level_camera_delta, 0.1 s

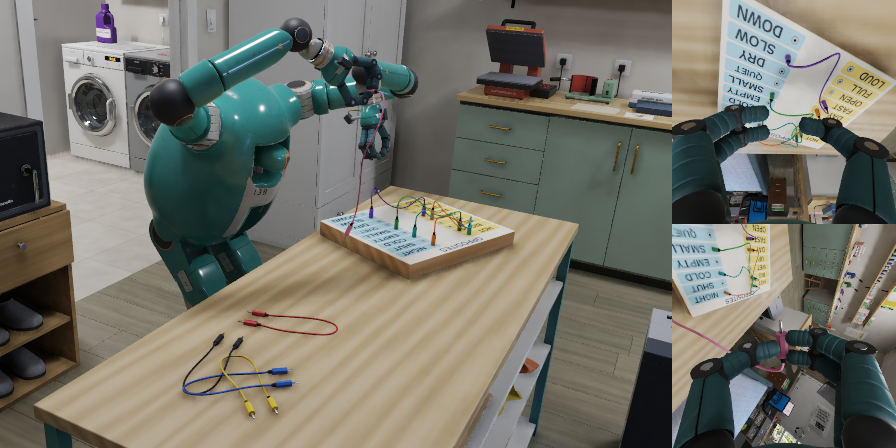R 101 266 1580, 77 53 35, 36 -82 45, 5, tips 0 -13 130, 12 10 130, -12 10 130. L 144 482 1798, 22 97 -12, 50 -1 87, 29, tips 0 24 130, 12 -23 131, -12 -22 131. Base. Camera 705, 2 35 94, 100 -6 0

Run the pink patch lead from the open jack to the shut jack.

R524502534500500500495t500516489i500487492m500488492 L489515473499505500501t500500500i500500500m500499500 B500500500
